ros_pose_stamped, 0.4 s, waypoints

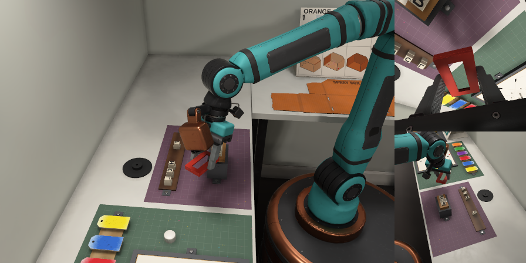R 467 366 129, 13 29 -95, -92 39 -1, 48. Camera 258 1049 735, 25 -77 -58, -95 -30 -1
pose: {position: {x: 0.4670, y: 0.3657, z: 0.1286}, orientation: {x: -0.544, y: 0.823, z: 0.087, w: 0.138}}
gripper: {position: 0.0482}

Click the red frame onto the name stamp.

pose: {position: {x: 0.4562, y: 0.2751, z: 0.1277}, orientation: {x: -0.723, y: 0.673, z: 0.113, w: 0.109}}
gripper: {position: 0.0366}
